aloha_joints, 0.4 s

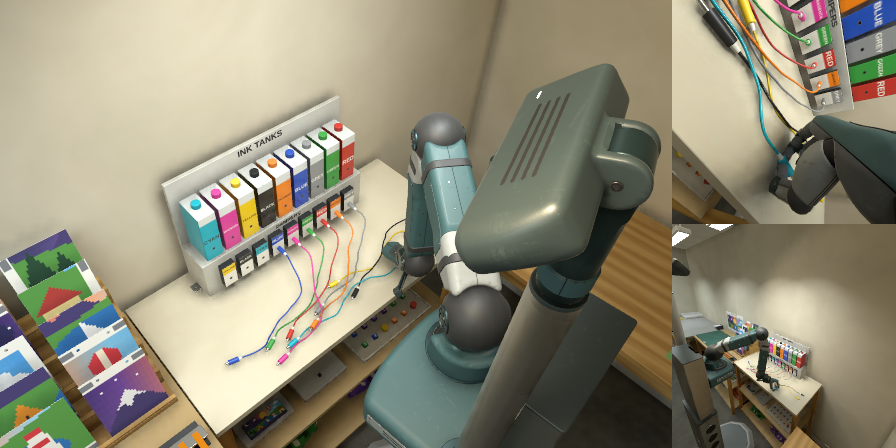R joints 40 62 126 -53 -41, 396 -293 -1, -6 -46 -88, 99 -14 0, 1, tips 18 35 105, 19 57 107, 7 44 63. Torso joints 788. Base. Camera -111 531 1197, 46 -50 -74, -73 -68 1
[0.693, 1.084, 2.197, -0.926, -0.721, 0.01, 0.018, 0.035, 0.105, 0.019, 0.057, 0.107, 0.007, 0.044, 0.063, 0.788, 0.000, 0.000, 0.000]

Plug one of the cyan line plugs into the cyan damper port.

[0.693, 1.013, 2.243, -0.900, -0.723, 0.00, 0.018, 0.037, 0.104, 0.020, 0.052, 0.105, 0.007, 0.045, 0.063, 0.788, 0.000, 0.000, 0.000]
